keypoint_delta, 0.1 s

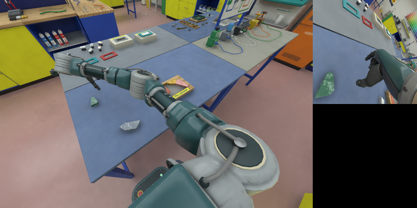R -343 449 489, 21 98 2, -7 0 100, 50, tips 15 2 125, 15 92 126, 6 43 74, -10 40 66, -21 39 60. Base. Camera 544, 0 81 59, 100 0 0

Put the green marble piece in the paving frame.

R462515455519496515503496504t500500500i500501500m500500500r500500500l500500500 B500500500
